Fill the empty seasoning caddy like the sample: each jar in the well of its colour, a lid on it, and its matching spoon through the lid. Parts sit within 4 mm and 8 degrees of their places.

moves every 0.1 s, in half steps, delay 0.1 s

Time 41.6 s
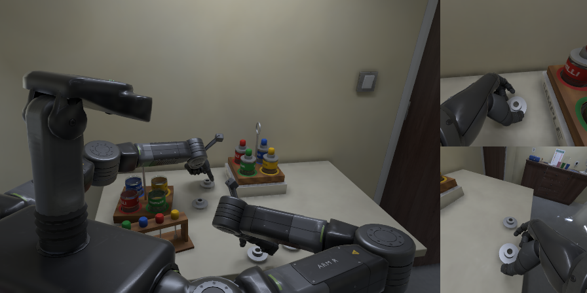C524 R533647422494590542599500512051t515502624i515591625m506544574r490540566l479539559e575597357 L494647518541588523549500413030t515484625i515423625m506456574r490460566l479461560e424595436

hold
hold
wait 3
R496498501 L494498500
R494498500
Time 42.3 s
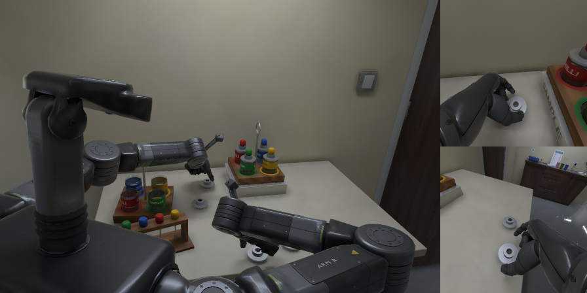C524 R533647422495591542599500512051t515502624i515591625m506544574r490540566l479539559e575597357 L494647517541588523549500413030t515484625i515423625m506456574r490460566l479461560e425594436

hold
L497498497
hold
hold
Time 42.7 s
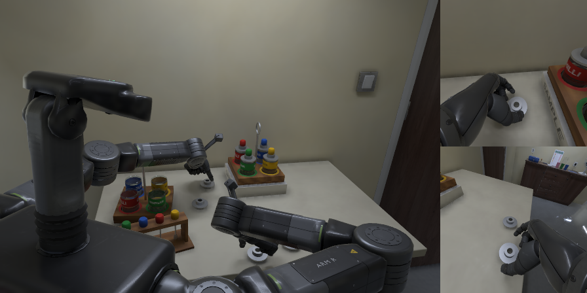C524 R533647422495591542599500512051t515502624i515591625m506544574r490540566l479539559e574597358 L494647518541588523549500413030t515484625i515423625m506456574r490460566l479461560e424595436

Rt500505500i500496500 L496514499t500495500i500505500
Rt500510500i500490500 L497530497t500494500
Rt500512500i500488500 L497534497i500505500
Rt500501500i500499500 L499520498t500495500i500505500
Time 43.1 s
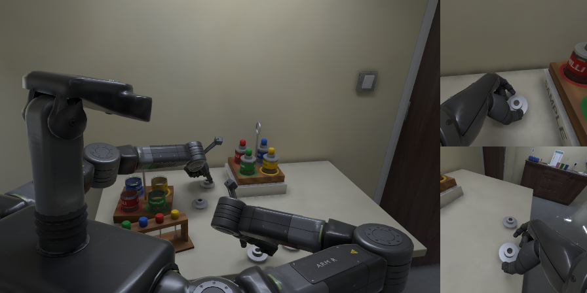C524 R533647422495591542599500512041t515508624i515584625m506544574r490540566l479539559e574597358 L494651518540589523549500413023t515480625i515427626m506456574r490460566l479461560e424596436

R498496499t501506500i501494500m500500499r500500499l500500499 L496506499t500495500i500505500
Rt501500500i500497500m500500501r500500501l500500501 Lt500495500i500505500
Rt500504500l500500501 Lt500495500i500505500
Rt499500500i500499500m500500501r500500501l500500501 Lt500495500i500506500
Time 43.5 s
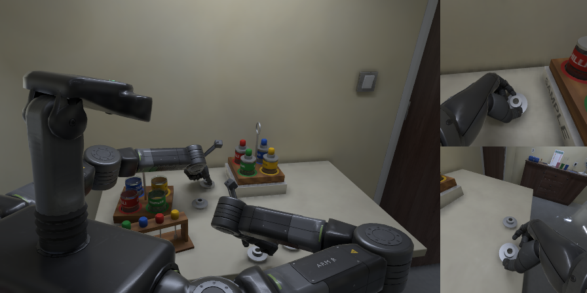C524 R533647422495591542599500512033t516513624i515578625m506544574r490540566l479539560e574597358 L493653518541588523549500413016t515475625i515431626m506456574r490460566l479461560e424598436

Rt500509499i501491499m500500499r500500498l500500499 Lt500495499i500505499
Rt500501500i500499500m500500499r500500499 Lt500488496i501512496m500500497r500500498l500499498
Rt500504500i500497500 Lt501481494i502519494r500500497l501500497
Rt500498500i500505500m500500501r500500501l501500500 Lt502480493i503519493m500500497r500500497l501500497
Ri500503500 Lt502479494i503520494m500500497r500500497l501500497
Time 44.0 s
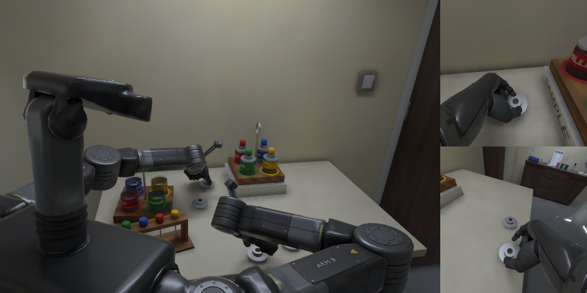C524 R533647422495591542599500512027t515517624i515574625m506544574r490540565l478539559e574597358 L493653518541588523549500413013t515473624i515434625m506456572r490460565l479461558e424598436

Rt500499500 L499488498m500500497r500500497
L497472497m500500497r500500497l500500498
L492444498501502498500m500500497r500500497l500500498e484464504
L482418499504504495500
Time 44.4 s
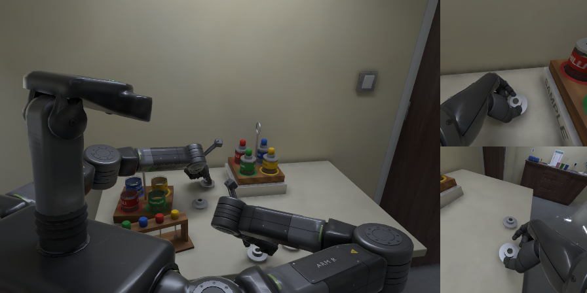C524 R533647422495591542599500512029t515516624i515577625m506544575r490540566l479539559e574597358 L494651518541588523549500413012t515472624i515434625m506456569r490460561l479461555e424597436

L465400500504506493500t501480494m500500497r500499497l500499498
L442402498502506492500
L422410497502506492500m500500497l500499498
L407424491505508491500e381450508
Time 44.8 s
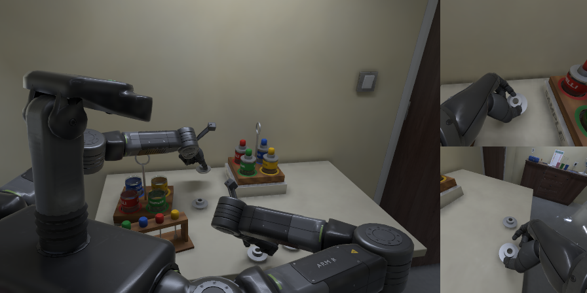C524 R533647422495591542599500512029t515516624i515577625m506544575r490540566l479539559e574597358 L488634518545586524546500411012t515472624i515434625m506456565r490460558l479460552e412586439

L397438482505508491500m500499498r500499499l500499499
L389452473503508490500
L387466466503508490500
L387476460503508490500r499498499
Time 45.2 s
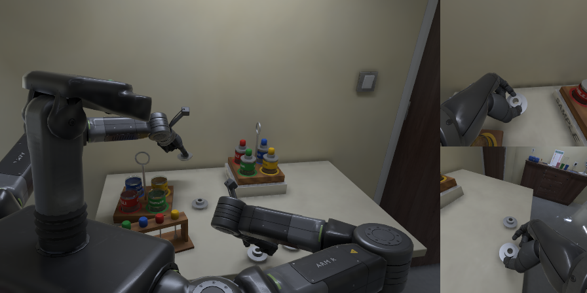C524 R533647422495591542599500512029t515516624i515577625m506544575r490540566l479539559e574597358 L469621515551583524542500409013t515472624i515434625m506455563r490459557l478459551e387578439

L391484451502508492500e372498462
L395492444502506494500
L398502434501504496500
L403514429
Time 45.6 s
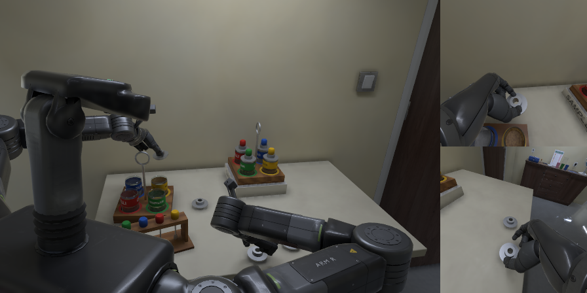C524 R533647423495591542599500512029t515516624i515577625m506544575r490540566l479539559e574597358 L448618506556579523538501407013t515472624i515434625m506455563r490457556l478459551e361578432

L416526429
L435538436
L458546451e451520466
L477542471
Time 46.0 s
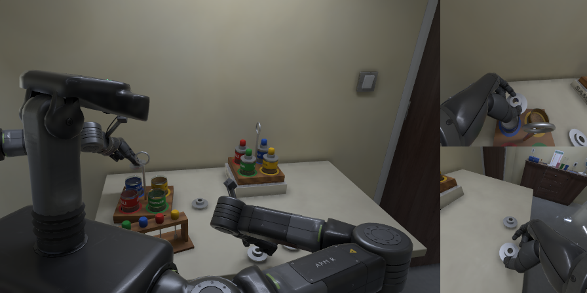C524 R532647422495591542599500512029t515516624i515577625m506544575r490540566l479539559e574597358 L431622492557579523537501407013t515472624i515434625m506455563r490457556l478459551e343583421

L491528487
hold
hold
L501498498
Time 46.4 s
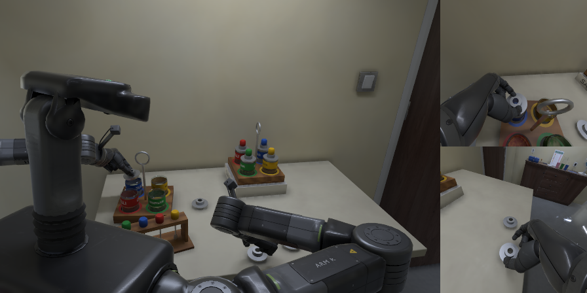C524 R533647423495591542599500512029t515516624i515577625m506544575r490540566l479539559e574597358 L428629489557579523537500407013t515472624i515434625m506455563r490457556l478459551e339585419

hold
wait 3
L502498499
hold
hold
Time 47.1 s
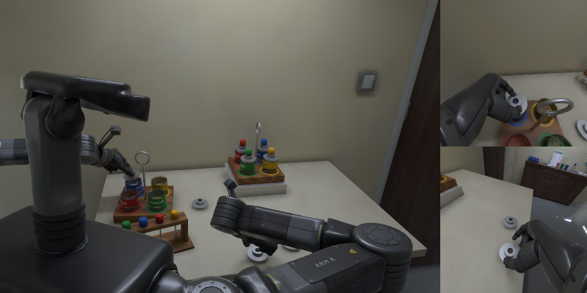C524 R532647422495591542599500512029t515516624i515577625m506544575r490540566l479539559e574597358 L428629489557579523537500407013t515472624i515434625m506455563r490457556l478459551e340585419

L501496498t500480494i504521493
hold
hold
R501516498t500505500i500495500 L503502497
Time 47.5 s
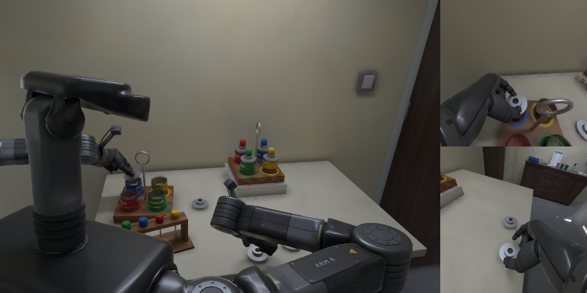C524 R532647422495591542599500512029t515516624i515577625m506544575r490540566l479539559e574597358 L428629489557579523537500407013t514472624i516434626m506455563r490457556l478459551e340585419

R501532498 L505506497
R501536496t500505500i500495500 L505508497
R501522498t500504500i500496500 L502508499
R501508498t500504500i500496500 L495506495
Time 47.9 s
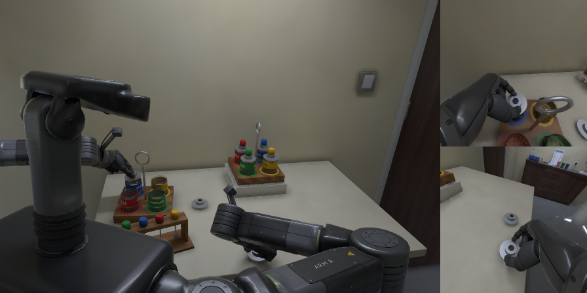C524 R533653422495591542599500512022t515521624i515572625m506544575r490540566l479539559e574600358 L429631489557579523537500407013t513472624i516434626m506455563r490457556l478459551e340586419

Rt500504500i500496500 L491504493t503481494
Rt500504500i500495500 L493502496498500508500
Rt500504500 L502502499493500517500
Rt500501500 L512502503492500523500
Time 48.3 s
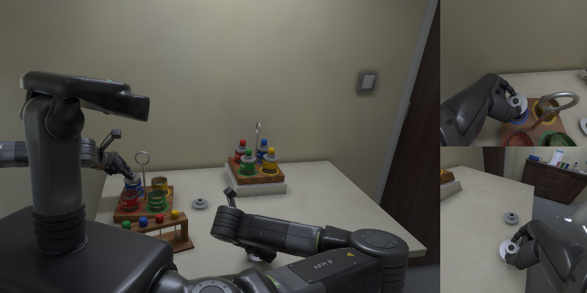C524 R532653422495591542599500512015t515525624i516568626m506544575r490540566l479539559e574600358 L428632488555581522537500407013t514472624i516434626m506455563r490457556l478459551e340586419

Rt500506498i500493498m500500499r500500499 L515502504491500524500
Rt501514496i502486496m500500497r500500497l500500498 L512502501493500517500
Rt502520494i503481494
Rm500500497r500500497l501500497 Lt503480494i502520493
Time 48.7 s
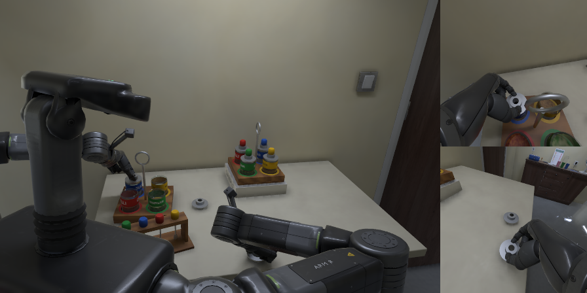C524 R533653423495591542599500512013t515527624i516566625m506544573r490540564l479539558e574600358 L430633489544588517537500407013t514472624i516434626m506455563r490457556l478459551e346583424

Rt502519495m500500497r500500497
Rm500500497l501501498
Rm500500497r500500497l500500498
hold
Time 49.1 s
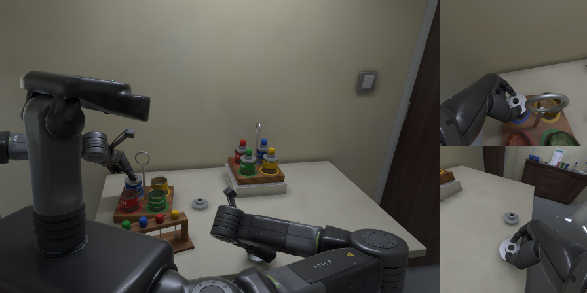C524 R533653422495591542599500512013t515527624i516566625m506544569r490540561l479540555e574600358 L430633489544588517537500407013t515472624i515434625m506455563r490457556l478459551e346583424

R503498497m500500497r500501497l500500498
hold
Rm500500497r500501498l500501498
hold
Rm500501498r500501498
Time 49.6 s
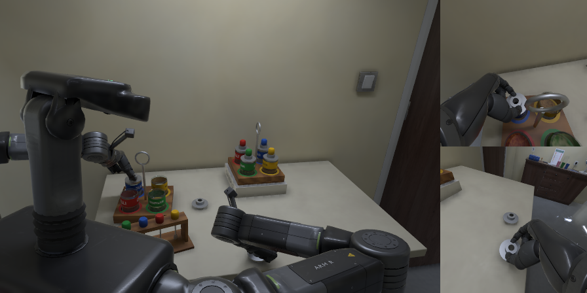C524 R533653422495591542599500512013t515527624i516566625m507544565r490541558l479540552e574600358 L430633489544588517537500407013t515472624i515434625m506455563r490457556l478459551e346583424

hold
R501490498m500501498l500501499 Lt501490497i501510497
R501476498r499501499 Lt499500500i500501500
R490454506 Lt500501500i500499500
R470434517e484444535 Lt500501500i500499500
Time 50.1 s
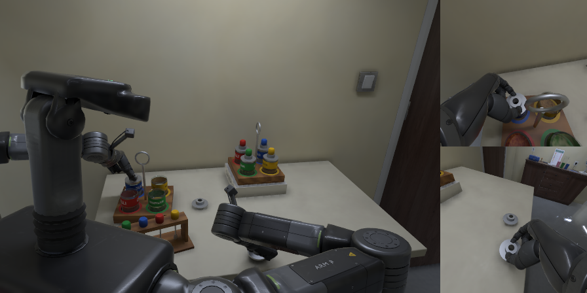C524 R533651422495591542599500512013t515527624i516566625m507545562r490542556l478541551e575600357 L430633489544588517537500407015t515474624i515433625m506455563r490457556l478459551e346583424

R446428529e464414563 Lt500502500i500498500
R426434542500500500500e442396579 L498498499t500502500i500498500
R414450549500498500500e427404583 Lt500508500i500492500m500501504r500501504l500500502
R408458553498494499500e416410578 Lt500508500i500492500m500501506l500501503
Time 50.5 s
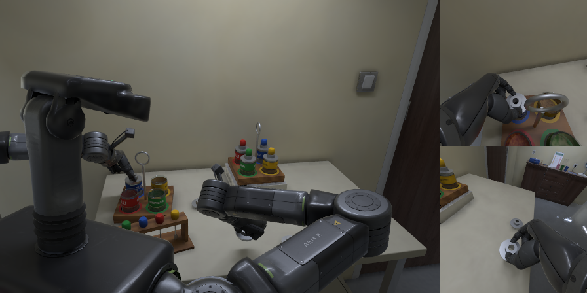C524 R522638429495591542599500512013t515527624i516566625m507545562r490542556l478541551e568586368 L430633489544588517537500407018t515476624i515430626m506455563r490457556l478459551e346583424

R408468555496488499500e418436569 L501490498m500500506r500502507l501502506
R407470557496480499500e426460558 L501476498m500500506r500500504
R405476557494472500500 L494466500m500500505r500499503l500500503
R407478557494466500500 L481460503499496502500m500501504r500500502l500500502
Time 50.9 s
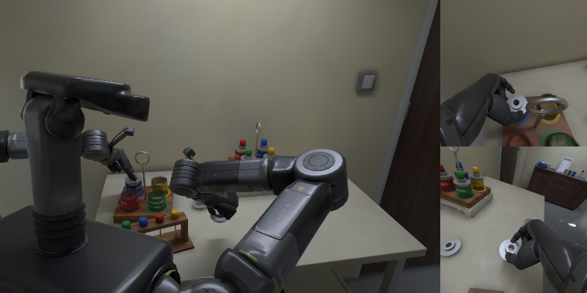C524 R503632440492592539598499521013t515527624i516566625m507545562r490542556l478541551e552572382 L430631489544588517537500407029t515483624i515423626m506456571r490459563l479461557e346582424

R405482557492464498500 L459462511499490504500
R405484557494462498500 L436466520499486504500m500500501e479492480
R405486557495462496500e440510537 L425478525498486506500r500501501l501500501e475494477
R407486557495460496500t503519494r500501500l500501500e438514537 L427486523498486506500m500500501
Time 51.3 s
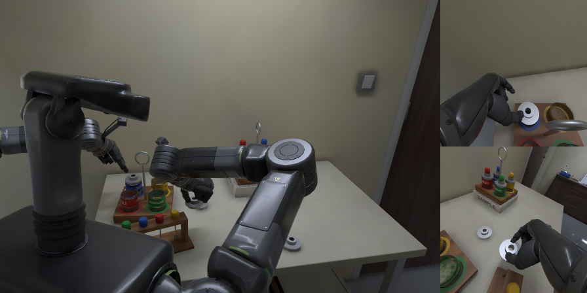C524 R484629451485594531590500544013t515527624i516566625m507545562r490542556l478541551e539571390 L420625492541589519543500410029t515484624i515423626m506457574r490459564l478461558e343581421

R410488556493460496500 L443492517499490504500r500501501
R410490556493460496500 L459494511499494502500
R412494554495464496500 L478494506499498502500r500500501
R420498548497468495500e439530526 L491496502499498502500
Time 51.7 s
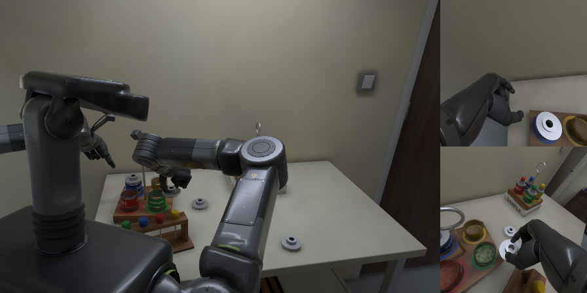C524 R465628463481596521575500566013t516528624i516566625m507545562r490543556l478542551e527573397 L409623496537590521548500412029t515484624i515423626m506457574r490460566l479461559e339581417

R440502537499474496500e454540522
R464506523499480498500e473536515
R484504512500488500500e487526509
hold
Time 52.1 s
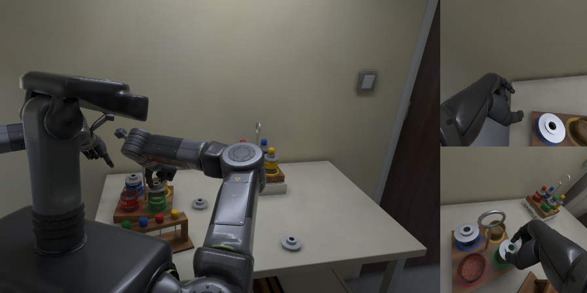C524 R454629470480597516563500578013t516528624i516566625m507545562r490543556l478542551e517578401 L408623497537591521549500413029t515484624i515423626m506457574r490460566l479460559e339581417

hold
R501498496
hold
hold
hold
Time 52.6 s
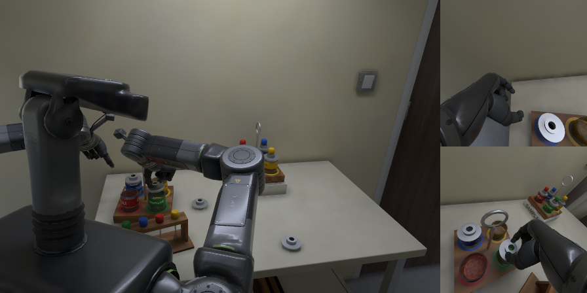C524 R454629470480597516562500579013t516528624i516566625m507545562r490543556l478542551e516580401 L408623496537591521549500413029t515484624i515423626m506457574r490460566l479460559e339581417

hold
hold
L501496496
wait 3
R504502495
R504506493
R504508495
R501508496
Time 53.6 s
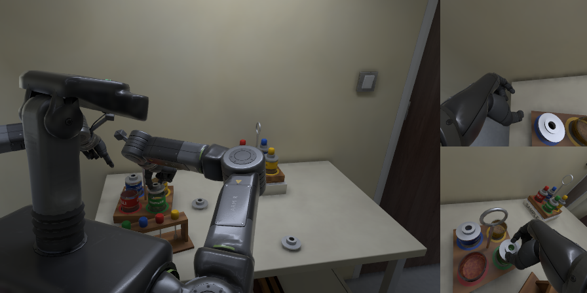C524 R454630469480597516562500578013t516528624i516566625m507545562r490543556l478542551e517580401 L408623496537591521549500413029t515484624i515423626m506457574r490460566l479460559e339581417

R498506501
R493504502502500501500
R496502501507500506500
R504506495511500513500
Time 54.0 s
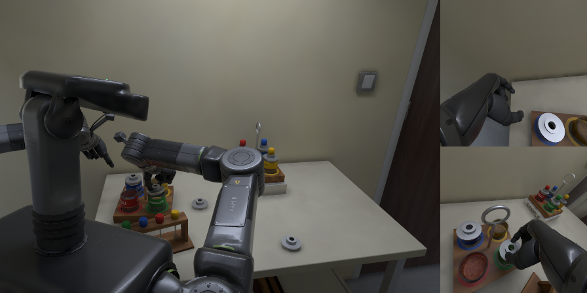C524 R453631470479596517562500578013t516528624i516566625m507545562r490543556l478542551e516581402 L408623496537591521549500413029t515484624i515423626m506457574r490460566l479460559e339581417

R511508491515500519500
R514508487515500521500
R509502490510500515500
R504500495
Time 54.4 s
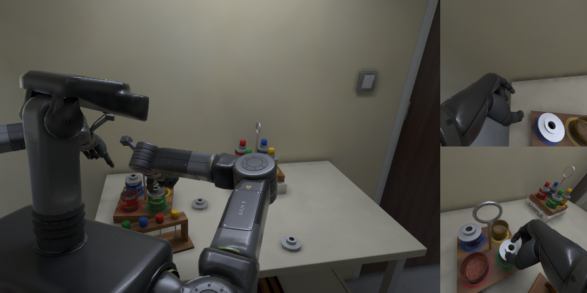C524 R454633469468591525562500578013t516528624i516566625m507545562r490543556l478542551e523584400 L409623496537591521549500413029t515484624i515423626m506457574r490460566l479460559e339581417

hold
hold
hold
Rt501509498i501490498
